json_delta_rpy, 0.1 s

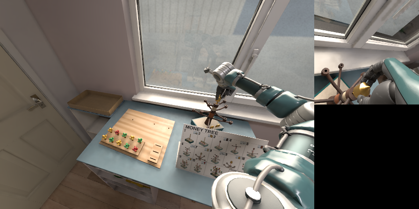R 399 -671 1215, -1 -1 -100, 1 -100 1, 22, tips 15 27 124, 24 64 125, 6 64 125, -11 42 56, -22 42 51. Base. Head -30 40. Camera 126 -50 1615, 66 -38 -64, -50 -87 0

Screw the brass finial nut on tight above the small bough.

{"arm": {"position": {"x": -0.5, "y": -0.8, "z": -1.7}, "grip": 0.07}}
